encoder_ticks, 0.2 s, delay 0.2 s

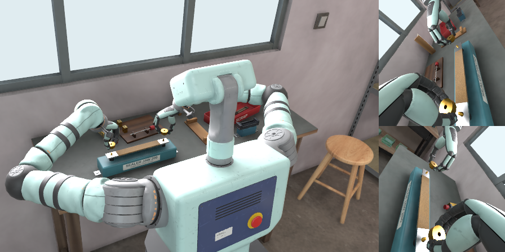R joints 83 63 -70 106 102 -58 23, 520 -106 968, 0 0 -100, 57 82 0, 21, tips 13 21 104, 17 55 105, 3 55 105. L joints 66 54 -46 106 98 -78 27, 521 104 969, 1 0 -100, -57 82 0, 21, tips 14 -22 104, 18 -56 105, 3 -54 105. Torso joints 229. Base. Camera -500 469 1787, 69 -46 -56, -51 -86 9
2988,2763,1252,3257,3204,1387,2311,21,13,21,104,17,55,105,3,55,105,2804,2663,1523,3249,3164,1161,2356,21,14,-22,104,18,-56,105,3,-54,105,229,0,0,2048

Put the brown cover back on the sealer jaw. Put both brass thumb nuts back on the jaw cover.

2966,2751,1246,3254,3169,1406,2312,7,13,34,101,17,48,103,3,49,103,2780,2655,1519,3245,3137,1180,2340,6,15,-35,100,17,-47,102,4,-48,103,229,0,0,2048
